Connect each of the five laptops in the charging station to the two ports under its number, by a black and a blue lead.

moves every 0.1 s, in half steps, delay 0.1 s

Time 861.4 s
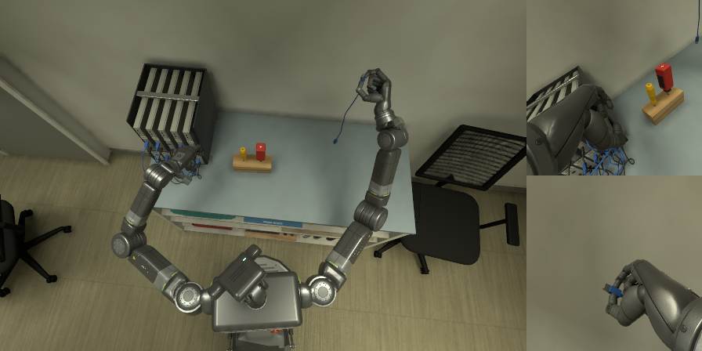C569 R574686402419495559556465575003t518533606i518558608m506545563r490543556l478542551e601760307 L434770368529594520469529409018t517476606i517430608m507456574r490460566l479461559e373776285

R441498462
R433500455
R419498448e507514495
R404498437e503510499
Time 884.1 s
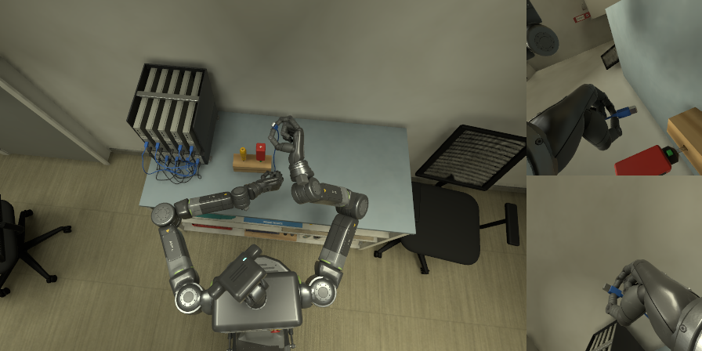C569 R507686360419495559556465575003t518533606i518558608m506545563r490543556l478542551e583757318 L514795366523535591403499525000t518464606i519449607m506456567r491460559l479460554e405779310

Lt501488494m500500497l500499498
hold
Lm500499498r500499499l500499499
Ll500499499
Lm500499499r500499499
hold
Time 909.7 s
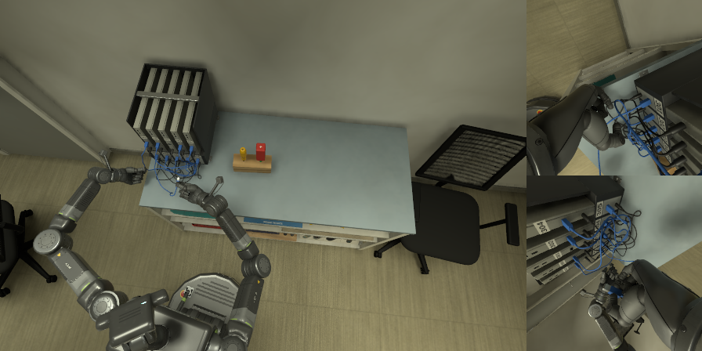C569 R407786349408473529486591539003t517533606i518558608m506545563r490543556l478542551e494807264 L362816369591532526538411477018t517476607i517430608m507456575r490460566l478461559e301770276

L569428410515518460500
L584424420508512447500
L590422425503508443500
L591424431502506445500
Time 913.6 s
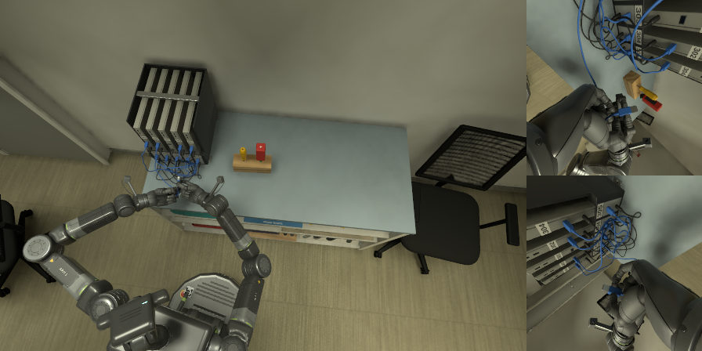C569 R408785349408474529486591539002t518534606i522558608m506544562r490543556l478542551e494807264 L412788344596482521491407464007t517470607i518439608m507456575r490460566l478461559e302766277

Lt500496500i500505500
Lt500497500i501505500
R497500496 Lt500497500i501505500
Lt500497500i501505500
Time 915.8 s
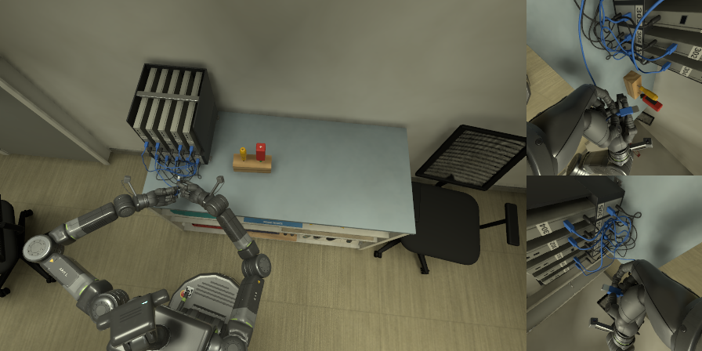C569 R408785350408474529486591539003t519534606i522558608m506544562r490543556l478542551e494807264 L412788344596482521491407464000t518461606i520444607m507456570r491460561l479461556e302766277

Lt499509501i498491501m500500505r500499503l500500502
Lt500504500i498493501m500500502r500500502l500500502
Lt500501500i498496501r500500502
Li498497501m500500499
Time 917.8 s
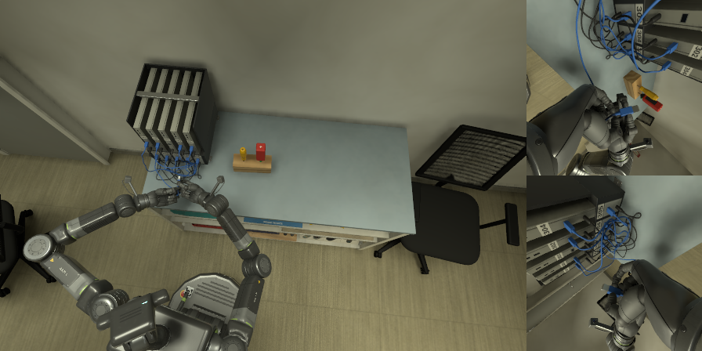C569 R408785350408474529487591540002t520534606i522558608m506544561r490543556l478542551e494807264 L413788344596482522491407465000t518464606i518443608m506457574r490460566l479461560e302766278

Lt500497500i501505500
Lt500497500i501505499
Rt503511494i501488492 Lt500496500i500506499
Lt500495499
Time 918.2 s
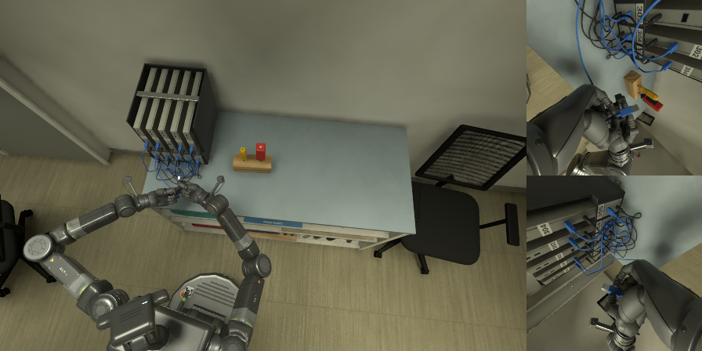C569 R408785350408474529487591540002t520533606i519558608m506544561r490543555l478542551e494807264 L413788344596482522491407465000t517463607i519446609m506457574r490460566l479461560e302766278

Lt500499499i500501499
Lt501494496i501505496m500500499r500500499l500500499
Lt502490494i502509494m500500497r500500497l500500497
Lt502486492i503513492
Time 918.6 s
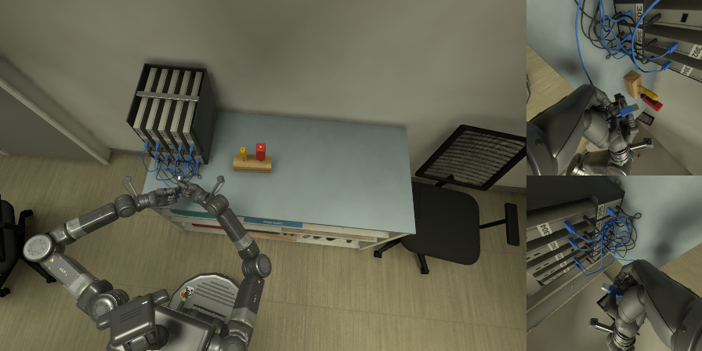C569 R408785350408474529487591540003t521533606i520558608m506544562r490543555l478542551e494807264 L413788344596482522491407465000t517461606i519447607m506457573r490460565l479461558e302766278

Lm500500497r500500497
Li502511494m500500497r500500497l501499498
Lm500500497l501499498
Lm500500497r500500497l501499498
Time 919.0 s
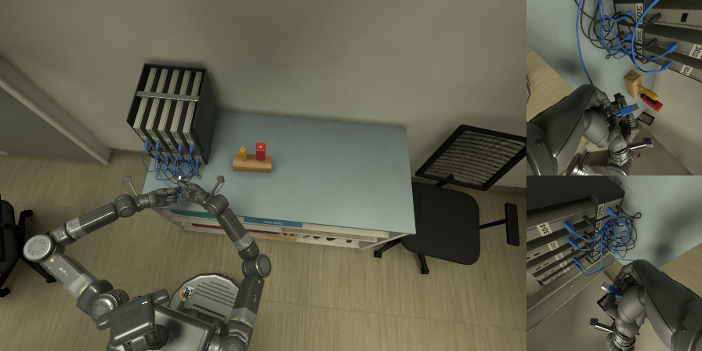C569 R408785350408474529487591540003t522533606i520557607m506545562r490543555l478542551e494807264 L413788344596482521491407465000t517460606i519449607m507457569r490460562l479460556e302766278

Lt502489494m500500497r500500497l500500498
Rt499511495i501489494 Lm500500497l500500498
Lm500500497r500499497l500500498
Lm500500497l500499498
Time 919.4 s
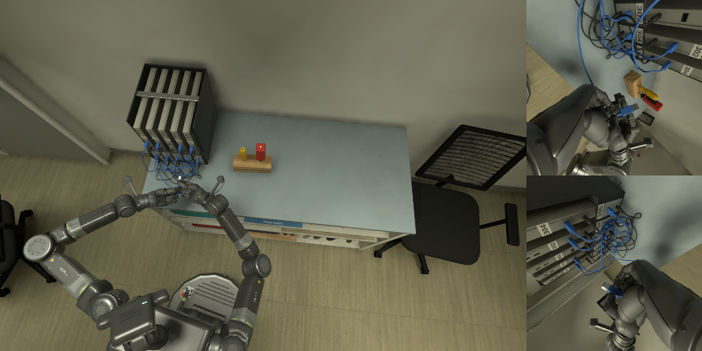C569 R408785350408474529487591540003t521533606i518557608m506545562r490543555l478542551e494807264 L413788343596482521491407465000t517460606i520449607m507456565r490460558l479460553e302766278

Lm500499498
Lm500499498r499499499l500499499
Lm500499499l500499499
Lr500499499
Lr500498499
Lr500499499
Lt502492495i501507495m500500501r500500501l500501501
Lt501501499i500496499m500501505l500500503
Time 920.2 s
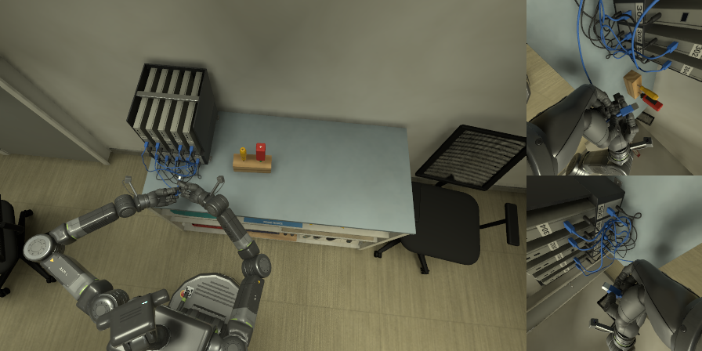C569 R408785350408474529487591540003t521533606i518557608m506545562r490543555l478542551e494807264 L413788343596482521491407465000t517460606i520449607m506455563r490457556l478458551e302766278

Lt500512501i498485500m500499507r500502506l501502506
Rt499512494 Lt499514501i497481501m500501509r500503507l501502507
Lt499515500i497481501m500501507r500502508
Lt499508500i496484502l500501503
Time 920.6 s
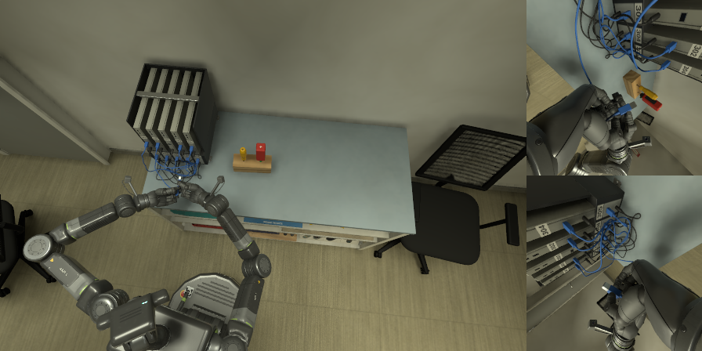C569 R408786350408474529487591540003t521533607i518557608m506545563r490543555l478542551e494807264 L413787344596482522491407464010t517471606i518437606m507456571r490460562l479460557e302766277

Lt500503500i497489501r500500502
Li497490502r500499501
hold
Li497492503
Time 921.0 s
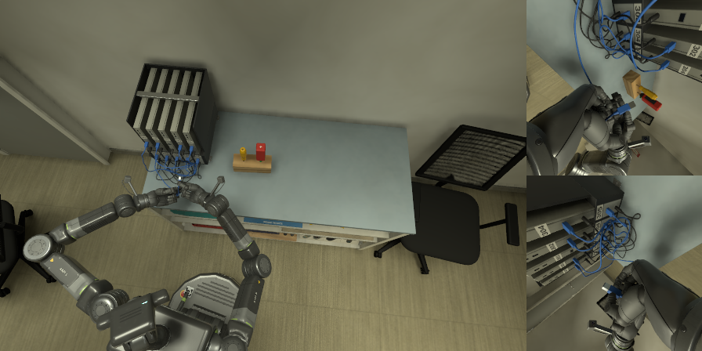C569 R408786350408474530487591540003t520533607i518557608m506545563r490543555l478542551e494807264 L413787344596482522491407464019t517476606i517429605m506457574r490460566l478461559e302766277

L496502495i498493504
L483504493
L467508489i498494504
L455508487i498497502
Rt499509495i502491495 L459506487i500503500
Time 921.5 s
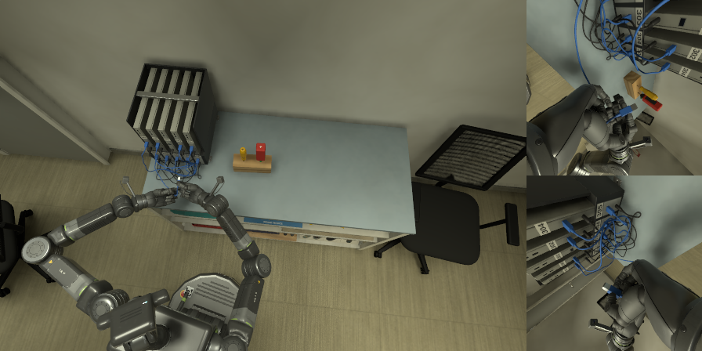C569 R407786349408473529486591539003t520533607i518557608m506545563r490543555l478542551e494807264 L408788343596482521490407464022t517477606i516422610m506457574r490460566l478461559e299768273

Rt498506497i501494497 L477502492i501507498
Rt498504497i501495497 Li501507498
hold
hold
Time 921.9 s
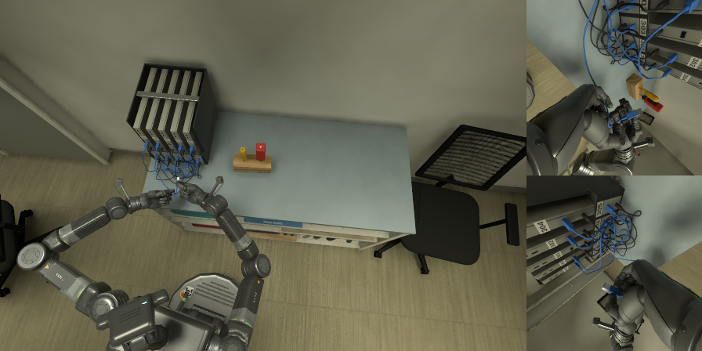C569 R407786349408473529486591539003t519534606i518558608m506545563r490543555l478542551e494807264 L404789342596482521490407464019t517477606i517429608m506457574r490460566l478461559e298768270

Rt500504498 L502496496
hold
hold
hold
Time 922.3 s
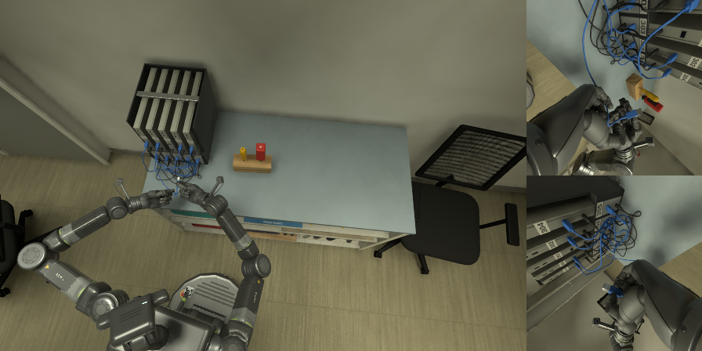C569 R407786349408473529486591539003t519533606i518558608m506545563r490543555l478542551e494807264 L404789342596482521490407464018t517477606i517430608m506457574r490460566l478461559e298768270

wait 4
L520494504500504491500
L538492509501506485500
L546490511500504487500
L537490506
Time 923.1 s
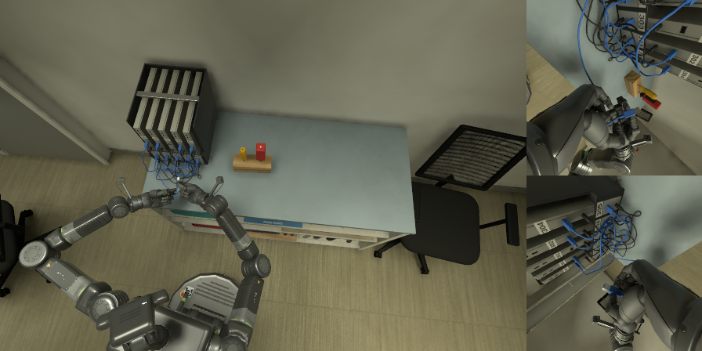C569 R407786349408473529486591539003t519533606i518558608m506545563r490543555l478542551e494807264 L408788343595476519483408464018t517477606i517430608m506457574r490460566l478461559e301769275

L524490502
Rt499505498i501493497 L516492500501500498500
Rt499506497i501492496 L511492497
Rt500507496i502491495
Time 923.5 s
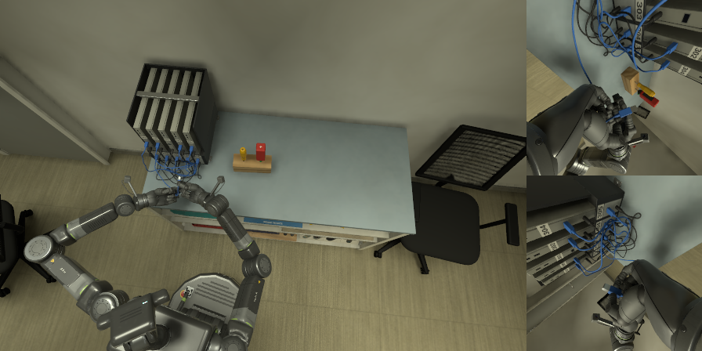C569 R408785350408474530487591540003t518533606i518558608m506544562r490543555l478542551e494807264 L412788344595475519483408465018t517477606i517431606m506457574r490460566l478461559e302768277

Rt500509495i502490494
Rt500510495i502489493 Li499498502
Rt500511494i502488492
Lt500497500i500503502
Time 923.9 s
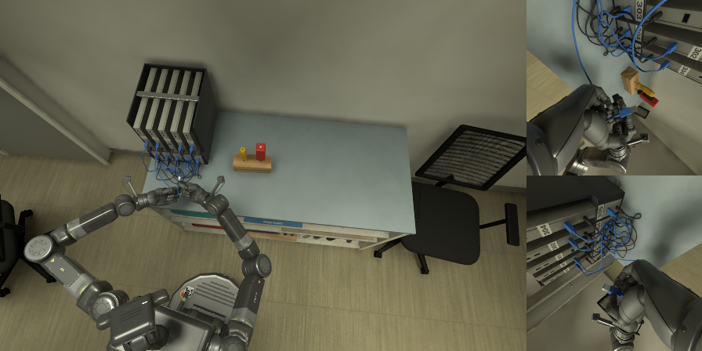C569 R408785350408474530487591540003t518533606i518558608m506544562r490543555l478542551e494807264 L412788344595475519483408465018t517476606i517431606m506457574r490460566l478461559e302768277

Lt500496500
Lt500496500i500504501
L508492498t501497500i501504501
Lt501497500i501504501
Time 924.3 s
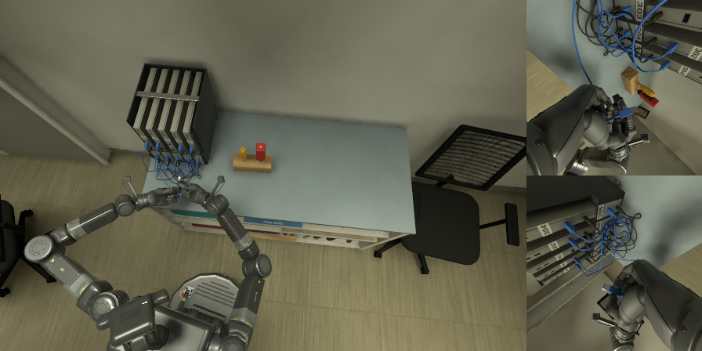C569 R408786350408474529487591540003t518533606i518558608m506544562r490543555l478542551e494807264 L412788344595474519482408464011t517472607i518436607m507457574r490460566l478461559e302768277

Li500504501
Lt500498500i500504501
Lt500497500i500504501
Lt500497500i501504501
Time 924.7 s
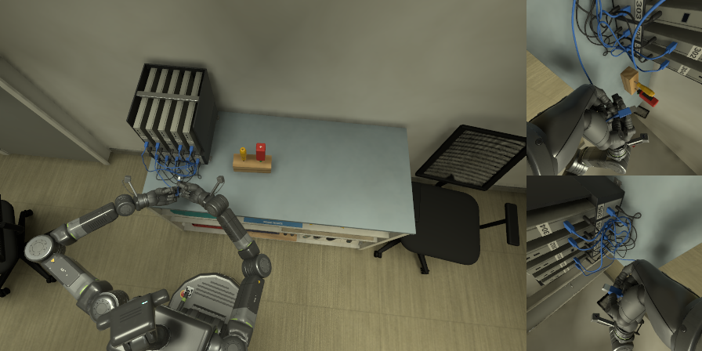C569 R408785350408474529487591540003t518533606i518558608m506544562r490543555l478542551e494807264 L412788344595474519482408464006t518470607i518440607m507457574r490460566l478461559e302768277

Lt500496500i501504501
Lt500496500i501505500
Li500505500
Lt500497500i500505500
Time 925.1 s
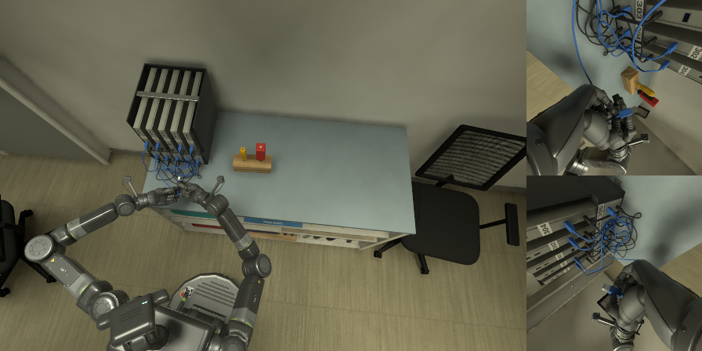C569 R408785350408474529487591540003t518533606i518558608m506544561r490543555l478542551e494807264 L412788344595475519482408465000t518465607i519443608m507457574r490460566l478461559e302768277

Lt500497500i501505500
Lt500502500i501506499
Lt500503499i501506498
Li501506498
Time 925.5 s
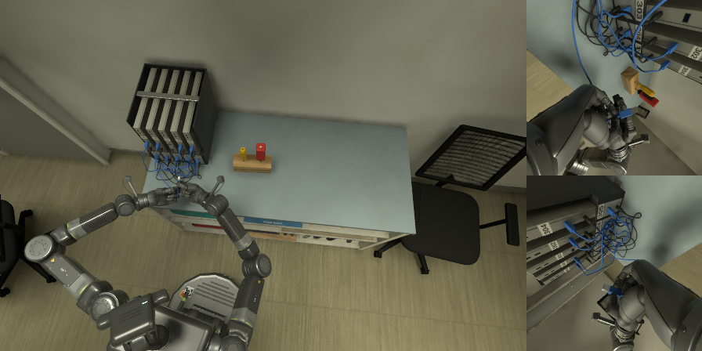C569 R408785350408474529487591540003t518533606i518558608m506544561r490543555l478542551e494807264 L412788344595475519482408465000t518465607i519448608m507457574r490460566l478461559e302768277

Lt500497499i500502499
Lt501494498i501503498m500500498r500500498l501500499
Lt501493497i501503497m500500497r500500497l501500497
Lt501493497i501505497m500500497
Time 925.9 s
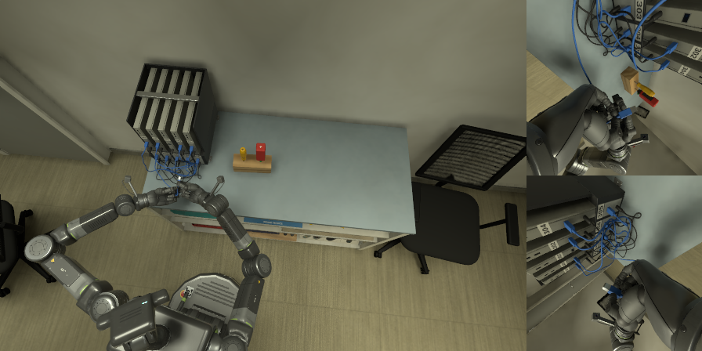C569 R408785350408474530487591540003t518533606i519558607m506544562r490543555l478542551e494807264 L412788344595475519482408465000t518464606i520448608m507457572r490460564l479461558e302768277

Lm500500497r500500497
Lt500493497i501507496m500500497r500500497l500499498
Lt500492497m500500497
Lt500492496i501508495m500500497r500499497l500499498
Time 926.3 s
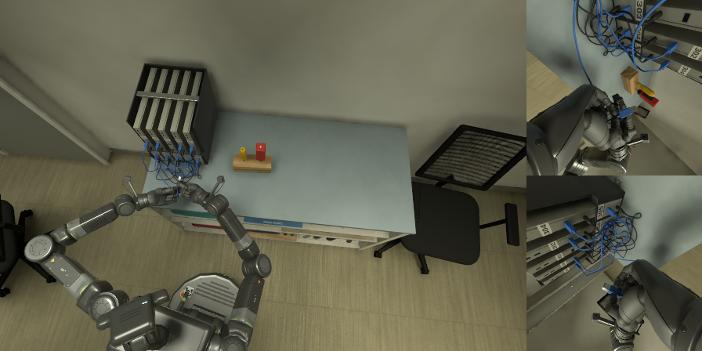C569 R408785350408474529487591540003t518533606i519558607m506544562r490543555l478542551e494807264 L412788344595475519482408465000t518464606i520448608m507457569r490460561l479460556e302768277

Lt501491495i501509494m500500497l500499498
hold
Lt501490495i502510494m500499498r500499498l500499498
hold
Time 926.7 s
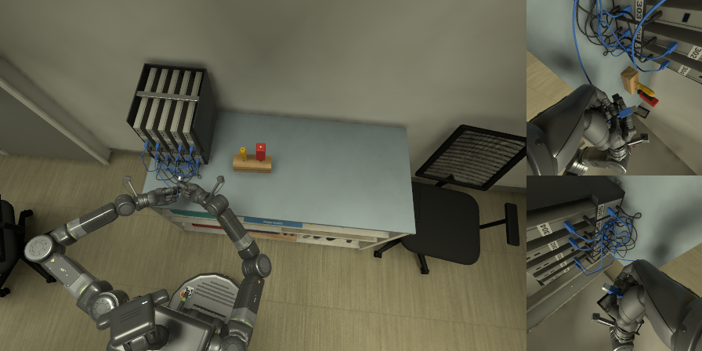C569 R408785350408474529487591540003t518533606i519558607m506544562r490543555l478542551e494807264 L412788344595474519482408465000t518463606i519448608m507456565r490458558l478459553e302768277

Lt501489494i502511493m500499498r499499498
hold
hold
hold
Lt501488493i502512492m500500499r500499499l500500499
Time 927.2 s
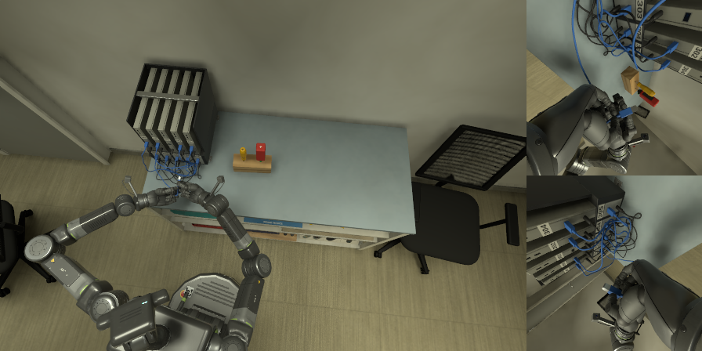C569 R408785350408474529487591540003t518533606i519558607m506544562r490543555l478542551e494807264 L412788344595475519482408465000t518463606i520448608m507455564r490458557l478459552e302768277

hold
hold
hold
hold
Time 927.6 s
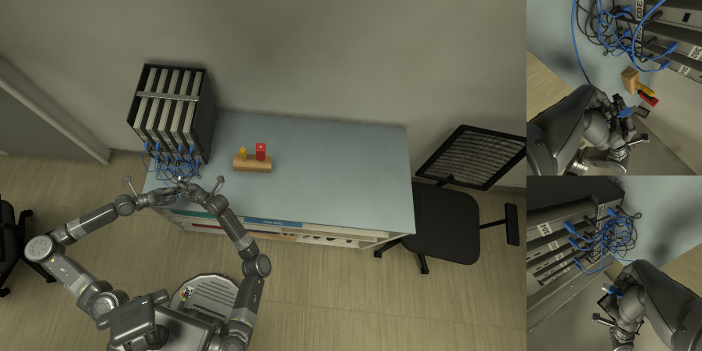C569 R408785350408474529487591540003t519533606i519558607m506544562r490543555l478542551e494807264 L412788344595475519482408465000t517463606i519448608m507455563r490457556l478459551e302768277

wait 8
Rt499512493i502489494
hold
hold
hold
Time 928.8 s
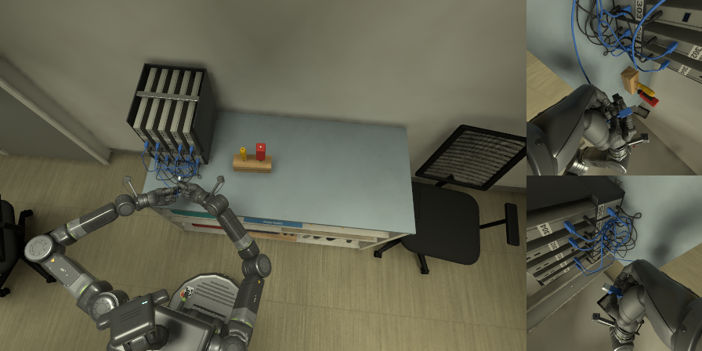C569 R408785350408474529487591540003t518533606i518558608m506545562r490543555l478542551e494807264 L412788344595475519482408465000t517463606i519448608m507455563r490457556l478459551e302768277

hold
hold
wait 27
Rt499507496i501493497
Rt500501499i500499499
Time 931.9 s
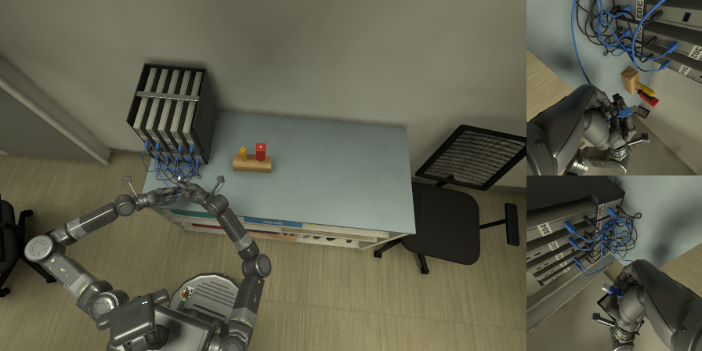C569 R408785350408474529487591540003t518533607i518558608m506545562r490543555l478542551e494807264 L412788344595475519482408465000t517463606i519448608m507455563r490457556l478459551e302768277

Rt500499500i500501500
Rt500498500i500502500
Rt500497500i500502500
Rt500497500i500502499
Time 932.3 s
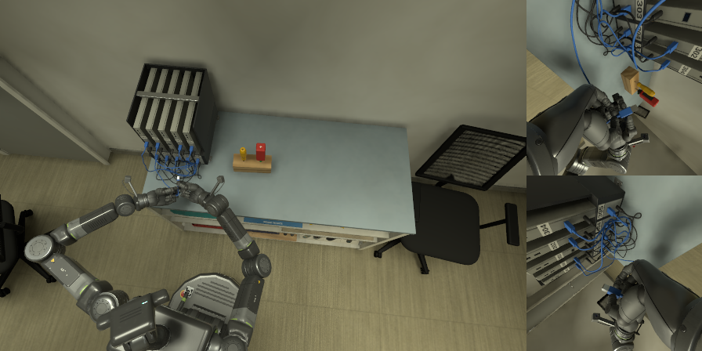C569 R408785350408474529487591540007t518531607i518560608m506544562r490543555l478542551e494807264 L412788344595474519482408465000t517463606i519448608m507455563r490457556l478459551e302768277

Rt499494500i499506499m500499503r500498502l500499502
Rt499497500i499506500m500499508r500499503
Rt499499500r500498507l501498505
Rm500501512r500500505l501497504
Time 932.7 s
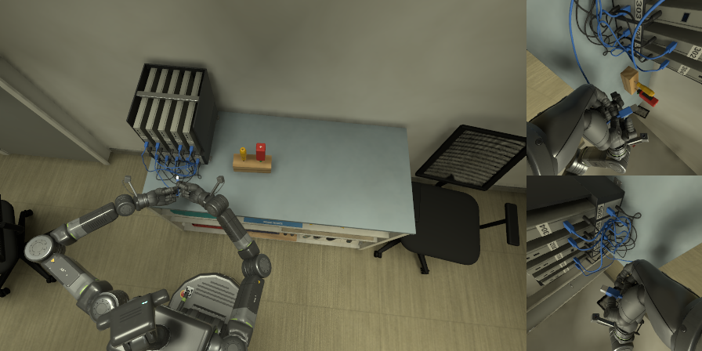C569 R408786350408474529487591540012t517527607i517566608m506543569r490541560l478540554e494807264 L412787344595474519482408464000t517463606i519448608m507455563r490457556l478459551e302768277

Rm500501510r500499503l501498505
Rr500500502l501499504
R495498493m500502506r500500502
R498500492r500500502
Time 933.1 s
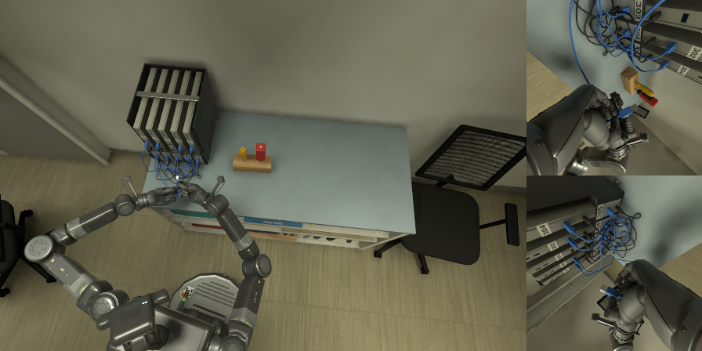C569 R408786350408474530487591540012t517527607i517566608m506543577r490541564l479539559e494807264 L412788344595474519482408464000t517463606i519448608m507455563r490457556l478459551e302768277

R507502490r500500502 L505494496
R524508485 L496490500
R539510482m500501502 L484490505499500506500
R551512482m500499498r500499501 L469490515498496521500t501490495i502509495r500500499
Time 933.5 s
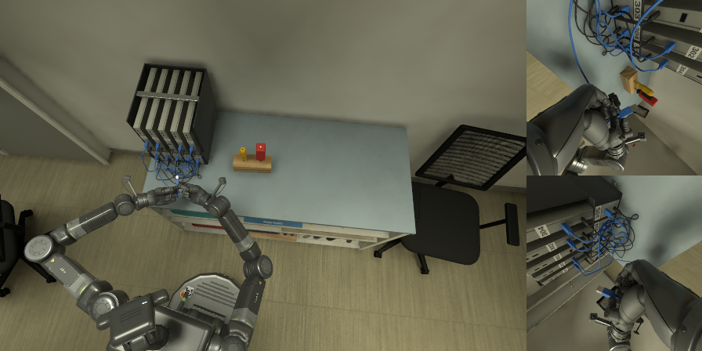C569 R412787348408474529486591539013t517528607i517566608m506545580r490541565l479539559e497809262 L411787345595475519483408465000t517463606i519448608m507455563r490457556l478459551e302768276

R542508484m500498497 L463490523497492539500t501494497i501506497m500499499
R526504489m500498496 L462494529496488554500
Rm500499498 L467498532494486562500t501492496i502507496e520458526
Rm500500498 L469500536494484567500t501491495i502509495
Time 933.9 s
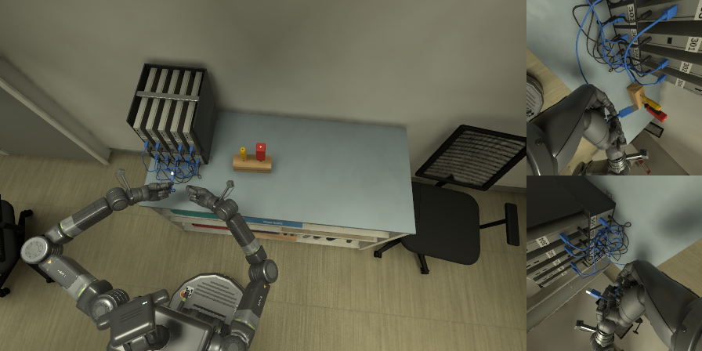C569 R417789346408473529486591539012t517528607i517566608m506543576r490540566l479539559e501811259 L404787350597506525514407467000t517463606i520448608m507454562r490457556l478459551e303763278

L472498535493484569500t501490495i501510494
L473500533492484570500t502488494i500510493
L475498534493484569500t502487493i502511492
L477500535495484570500e574438553
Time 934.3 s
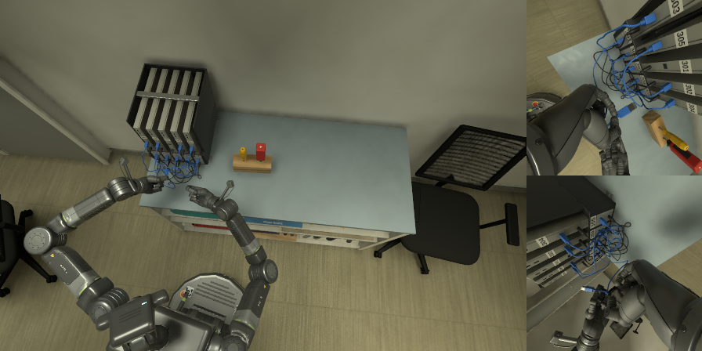C569 R417789346408473529486591539012t517528607i517566608m506543575r490540566l479539559e501811259 L396790359578552534561425476000t517463607i519449608m507454562r490457556l478459551e312753287

L480502537494484567500
L483504545495486565500
L486508556495488556500
L494512562495492538500
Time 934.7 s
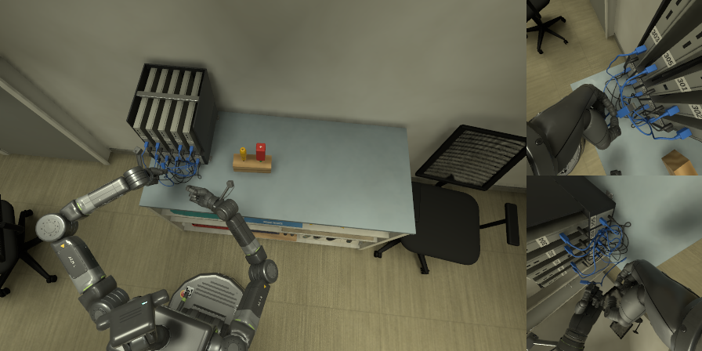C569 R417789346408473529486591539012t517528607i517566608m506543575r490540566l479539559e501811259 L392792369549579537587454485000t516463607i519449608m507454562r490457556l478459551e328744296

L501512562497496519500
L505510555i502511493
L505504546
L505500532502500501500
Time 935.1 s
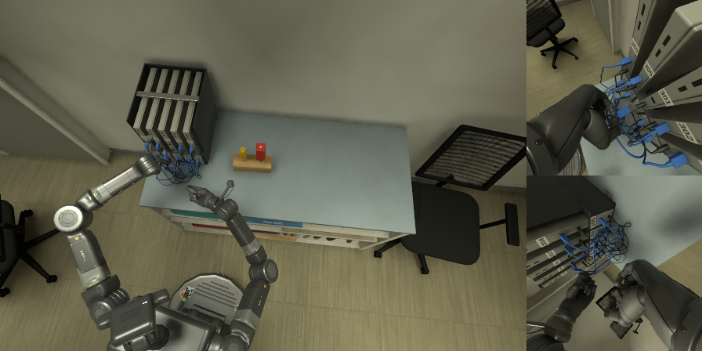C569 R417789346408473529486591539012t517528607i517566608m506543575r490540566l479539559e501811259 L392794379544582536590458486000t517463607i520449608m507454562r490457556l478459551e338744302

L506496523t502492496i501508495
hold
Lt502490495i501509494
Lt502489494i501510493
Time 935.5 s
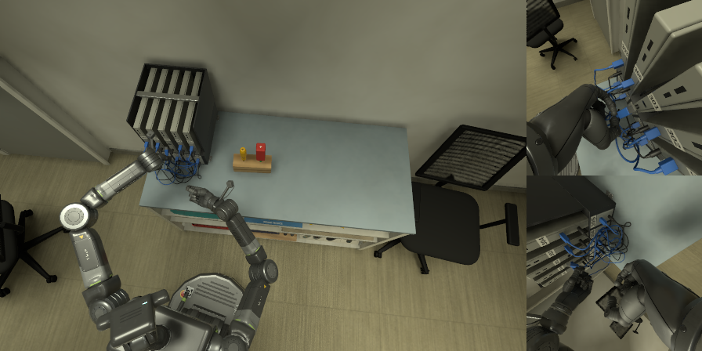C569 R417789346408473529486591539012t517528607i517566608m506543575r490540566l479539559e501811259 L392794382544582537590458487000t517463607i520449608m507454562r490457556l478459551e341745303

Lt502487493i501511492
Li502512492
hold
Lt503487492
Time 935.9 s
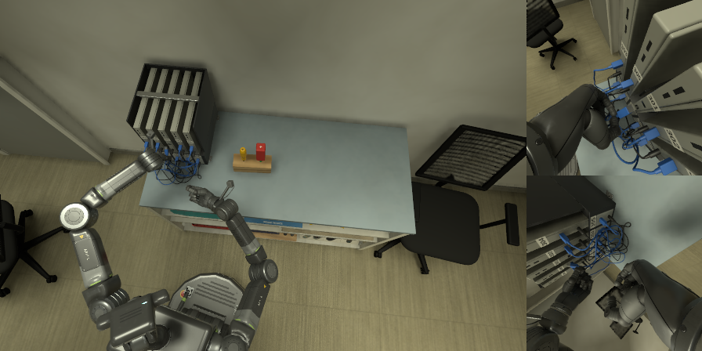C569 R417789346408473529486591539012t517528607i517566608m506543575r490540566l479539559e501811259 L392794382544582537590458486000t516463607i519449608m507454562r490457556l478459551e341745303

L500500500495500504500e520492506
L501504503487502511500
L503508506480502516500
L502510508477502517500
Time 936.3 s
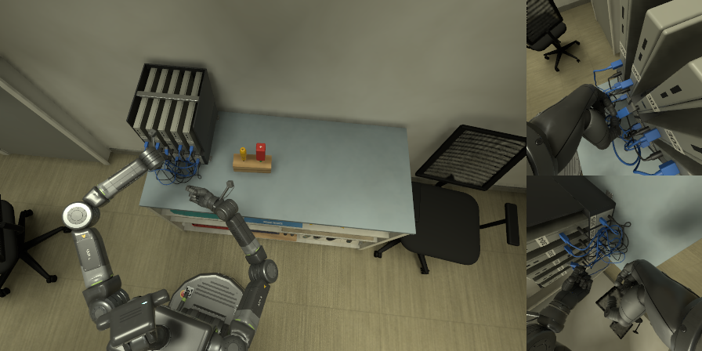C569 R417789346408473529486591539012t517528607i517566608m506543575r490540566l479539559e501811259 L392796382538588529593464489000t517463607i519449608m507454562r490457556l478459551e346744304

L501510507477502517500
L500508504480502516500
L501504503484502512500
L501502503491502509500
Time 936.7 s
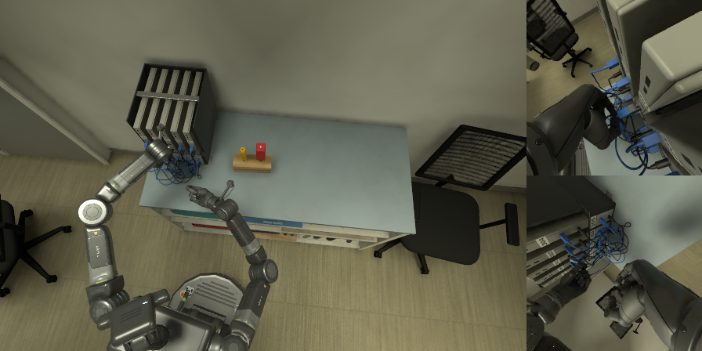C569 R417789346408473529486591539012t517528607i517566608m506543575r490540566l479539559e501811259 L392798383530593519595470493000t517463607i519449608m507454562r490457556l478459551e356745307

hold
hold
hold
L503500504
L504502509
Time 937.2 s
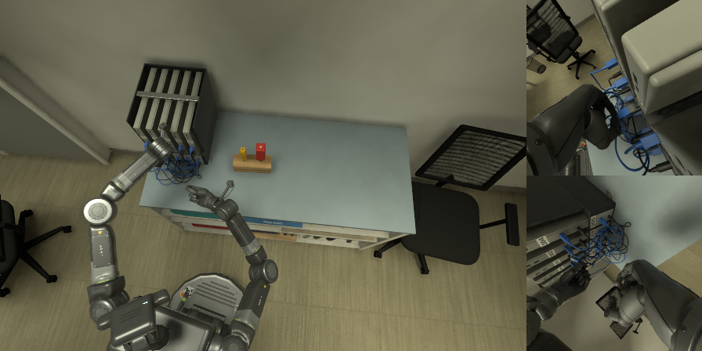C569 R417789346408473529486591539012t517528607i517566608m506543575r490540566l479539559e501811259 L392798384529594518596472493000t517463607i519449608m507454562r490457556l478459551e358746308

L503500511
L501498512
L500496509
L499496511
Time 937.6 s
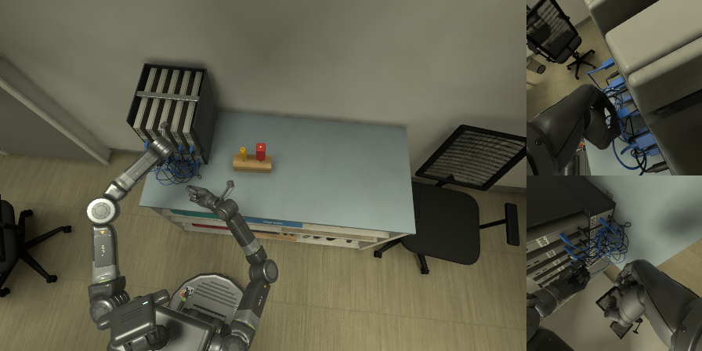C569 R417789346408473529486591539012t517528607i517566608m506543575r490540566l479539559e501811259 L392799385529594518596472493000t516463607i519449608m507454562r490457556l478459551e360747308

L498494508
L495492509
L497490505
L495486504
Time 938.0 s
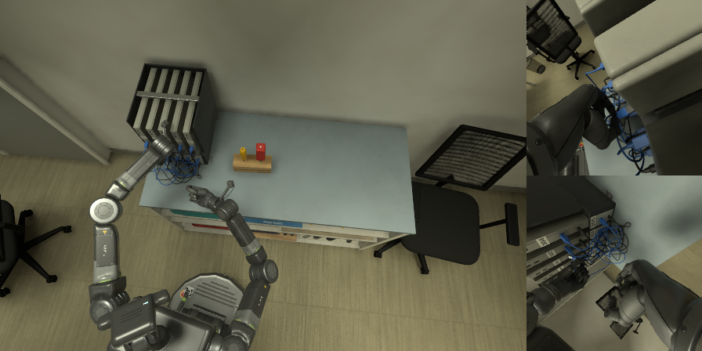C569 R418789346408473529486591539012t517528607i517566608m506543575r490540566l479539559e501811259 L393798387529594518596472493000t517463607i519450608m507454562r490457556l478459551e362747309

L495484502
L496482500
L496480500
L495480502
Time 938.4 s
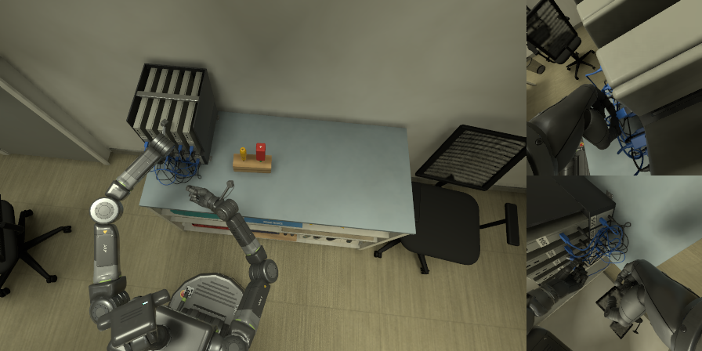C569 R417789346408473529486591539012t517528607i517566608m506543575r490540566l479539559e501811260 L393796387529594517596472493000t517463607i519450608m507454562r490457556l478459551e362746309

L495480504
L497480505
L497484505
hold
